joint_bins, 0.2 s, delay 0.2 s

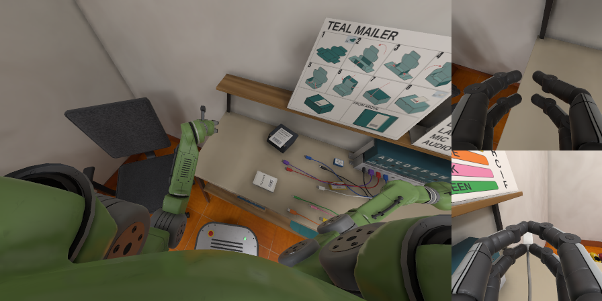R joints 56 -8 63 33 79 35 -3, 340 -816 209, 6 -100 0, -100 -6 -6, 0, tips 18 -3 146, 18 6 146, -18 10 148, -18 -8 148. L joints -6 -29 59 89 151 85 -109, 585 156 161, 74 -2 -67, -2 -100 1, 13, tips 18 15 146, 18 -14 147, -18 -14 147, -18 14 147. Torso joints 701. Base. Camera 100 7 733, 52 7 -85, 13 -99 0

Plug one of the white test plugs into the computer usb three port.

140 131 127 123 136 80 137 0 128 128 128 128 128 128 128 128 128 128 128 128 128 128 128 128 128 128 128 26 128 128 128 128 128 128 128 128 128 128 128 128 128 128 128 128
